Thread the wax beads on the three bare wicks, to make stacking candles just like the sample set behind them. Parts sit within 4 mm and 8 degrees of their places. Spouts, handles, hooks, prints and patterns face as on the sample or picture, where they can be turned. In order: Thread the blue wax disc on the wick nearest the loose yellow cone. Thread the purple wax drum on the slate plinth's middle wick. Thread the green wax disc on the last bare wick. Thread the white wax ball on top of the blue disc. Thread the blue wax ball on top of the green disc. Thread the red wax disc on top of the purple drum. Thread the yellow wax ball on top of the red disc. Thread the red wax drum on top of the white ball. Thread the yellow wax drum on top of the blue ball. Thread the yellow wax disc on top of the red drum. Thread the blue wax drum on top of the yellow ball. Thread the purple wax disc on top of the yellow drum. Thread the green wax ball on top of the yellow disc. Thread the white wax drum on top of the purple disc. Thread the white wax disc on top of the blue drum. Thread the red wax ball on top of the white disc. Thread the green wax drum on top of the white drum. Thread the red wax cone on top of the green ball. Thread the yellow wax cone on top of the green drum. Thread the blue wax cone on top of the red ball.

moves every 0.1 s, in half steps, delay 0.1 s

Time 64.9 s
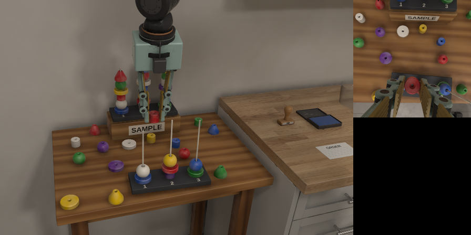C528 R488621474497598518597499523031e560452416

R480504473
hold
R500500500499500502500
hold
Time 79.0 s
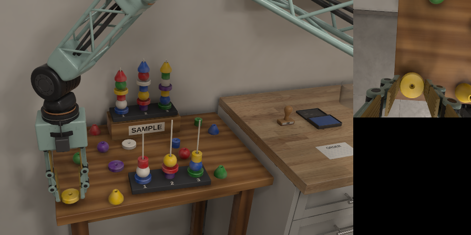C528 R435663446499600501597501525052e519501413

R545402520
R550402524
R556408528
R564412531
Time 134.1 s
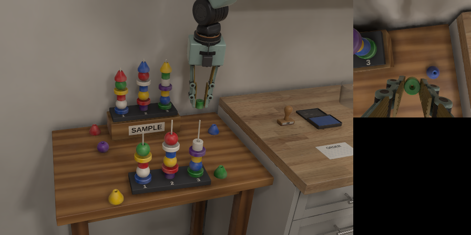C528 R529638542499599513600500508032e581469462

R493436404496490499500
R491442400497488498500
R491450397497488498500
R490456394495490496500
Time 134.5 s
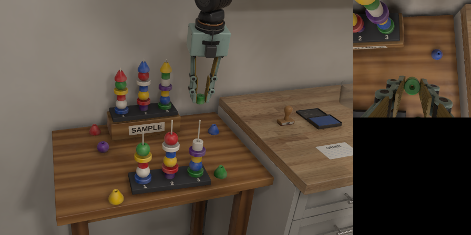C528 R528625521497599513599500516032e583454446

R492464391494490498500
R492470388494490498500
R490480387496492499500
R491488390496494499500
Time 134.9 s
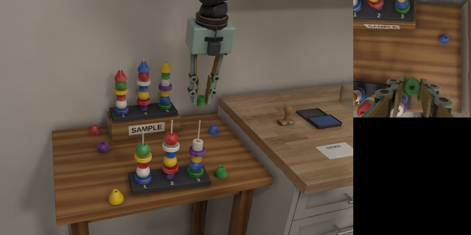C528 R526617498497599512597500523032e584443431

R492496405
R496500428
R497504460
hold
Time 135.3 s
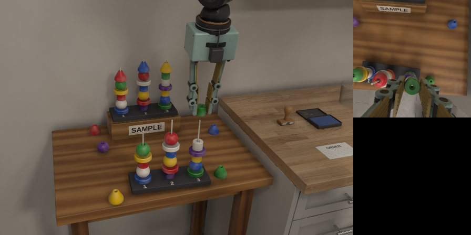C528 R525616480497599512597500525032e583439423

hold
hold
R500506500
R501514498
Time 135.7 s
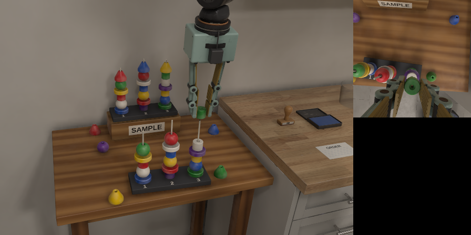C528 R525616480497599510597500525032e583440424

R500522500
R500526500
R500534500
R500542500
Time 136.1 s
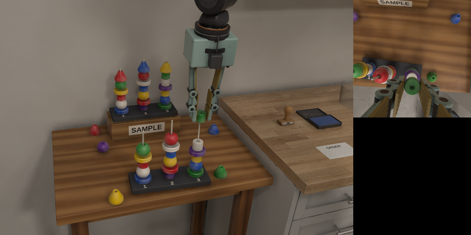C528 R525621480497599510597500525032e580443426

R500546500
R500548500
R500548500
R501546498
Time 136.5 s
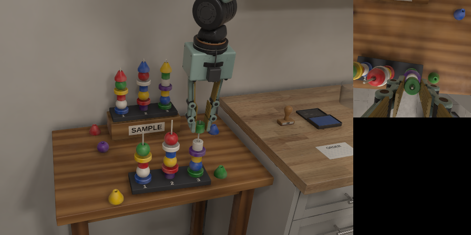C528 R525631480497599510597500525032e575449430

R500534500
R500518500500500500510
R500506500
hold
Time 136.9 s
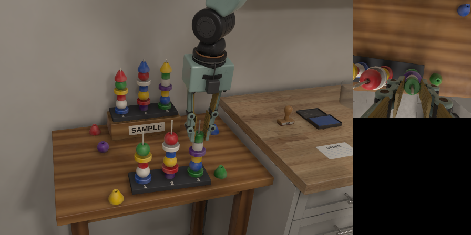C528 R525637480497599510597500525032e572451432

hold
hold
hold
hold
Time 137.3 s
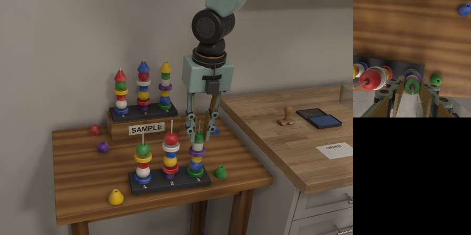C528 R525637480497599510597500525042e572451432

hold
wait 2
R494500518
R486498539500500500510
R474496560503502500500
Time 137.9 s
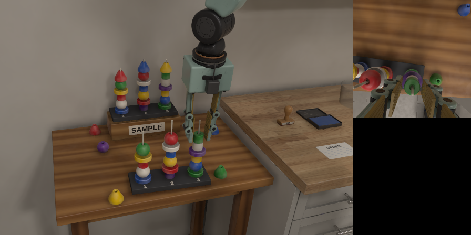C528 R524637482497599510597500525042e572453434

R460496572504504501500
R442498577510508500500
R427502578514512501500
R415500567517514500500
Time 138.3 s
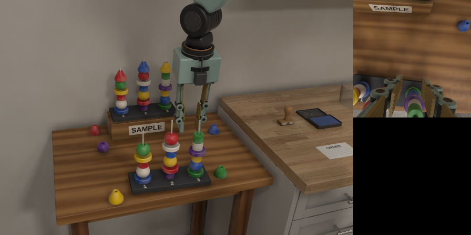C528 R514637497499599513598499520042e567460439

R411502559519516501500
R404504554522516501500
R400506549522514501500
R398506542522514501500
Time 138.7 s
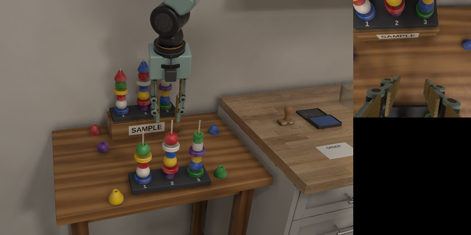C528 R495637509502597524600496509052e555470439

R397506539523516502500
R396508538523516502500
R395510535522514504500
R399514538522514504500
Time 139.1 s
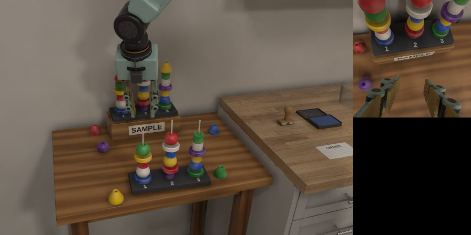C528 R474639517506594535600495497052e542485437

R397516537522514504500
R397520539523514502500
R402524540523514502500
R411528542520512502500
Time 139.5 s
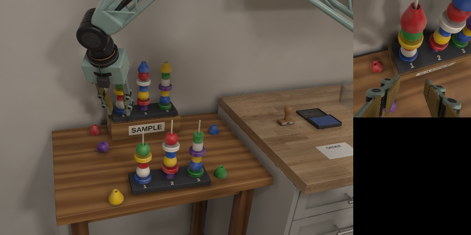C528 R453642525511589545599496485052e528507436

R418534542520512502500
R430540543520510502500
R441546544518508503500
R453552545515504503500
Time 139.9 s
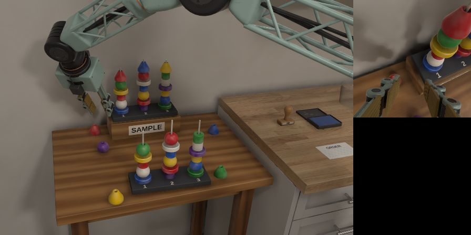C528 R437649533516584552597497475052e518535437

R466558544512502504500
R476560540
R489548532
R495532521
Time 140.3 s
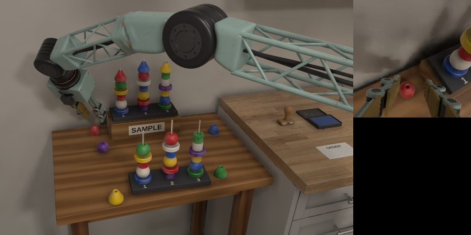C528 R431661542517582555596499472052e515559440

hold
R498504503
hold
R500500500
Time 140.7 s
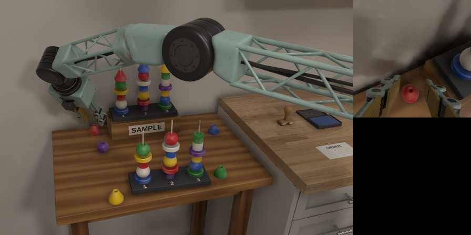C528 R431663543516581556596500473052e515560440

R500516500
R500542503
R499556504
R499542504
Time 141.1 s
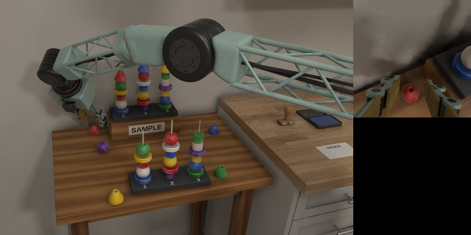C528 R431669544516581556596500473052e515566441

R500516500502500501485
R498504499
hold
hold
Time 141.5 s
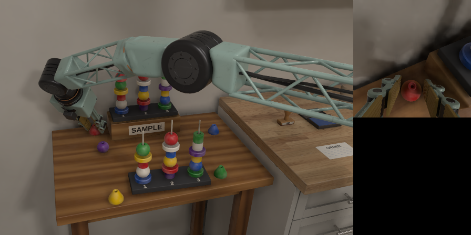C528 R431673544516581557596500473043e515568441

hold
hold
R496476492
R493448483
R492420467498498499500
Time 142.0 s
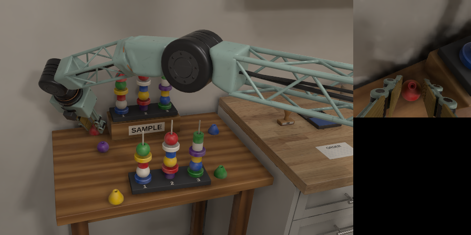C528 R430670543515581557596501473042e515561439

R497418456498496499500
R502420450498494499500
R510426445497490498500
R517434446497488498500
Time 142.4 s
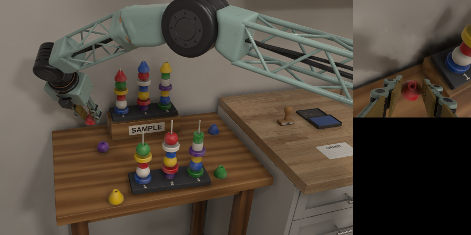C528 R430653534512580559597501478042e516535433

R523436440497488498500
R528436437497486498500
R538438431495486496500
R546442430495486496500
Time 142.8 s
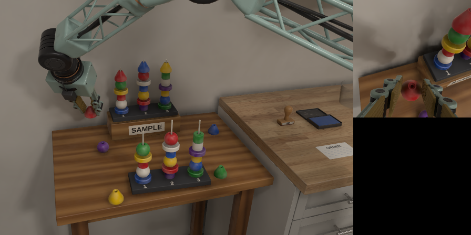C528 R435640521505580560599501489042e522507425

R554446425495484496500
R559452425495484496500
R565458424495484496500
R568462426495486496500
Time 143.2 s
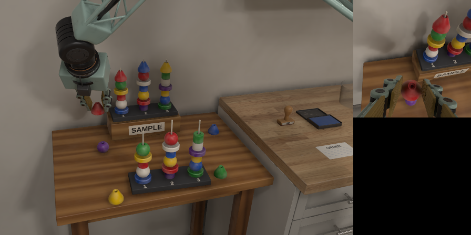C528 R446629505497580560600502503042e532482416

R573468427496486495500
R574474428496484495500
R576480426496484495500
R577484427498486496500
